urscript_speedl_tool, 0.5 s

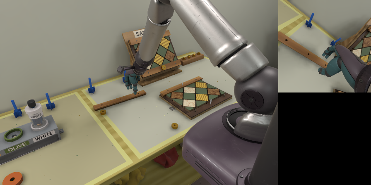R -58 549 901, 1 100 0, -47 0 88, 46, tips 15 16 125, 24 78 126, 6 77 126, -10 40 66, -21 39 60. Base. Camera 610, -2 53 84, 100 4 0

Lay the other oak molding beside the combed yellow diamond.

speedl(in_tool([0.082, 0.021, 0.039, -0.01, 0.01, 0.01]), a=5)
rq_move(132)
set_thumb([0.000, 0.000, 0.000])
set_index([0.000, 0.000, 0.000])
set_middle([0.000, 0.000, 0.000])
set_ring([0.000, 0.000, 0.000])
set_little([0.000, 0.000, 0.000])
set_base([0.000, 0.000, 0.000])
